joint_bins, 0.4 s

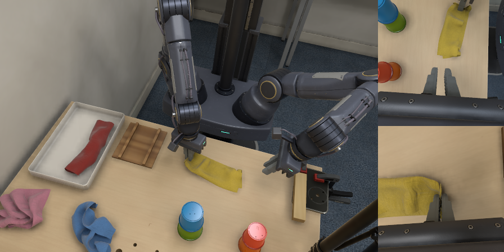R joints -45 36 -22 112 -3 41 40, 386 -31 14, 2 8 -100, -19 -98 -8, 3. L joints 58 40 85 90 -35 85 -62, 450 226 170, 0 -43 -90, -100 0 0, 13. Torso joints 325. Base. Camera 1049 124 988, -63 -16 -76, -31 95 6

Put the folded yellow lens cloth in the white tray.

120 124 126 120 128 143 138 8 128 128 128 128 128 128 128 30 128 128 128 128
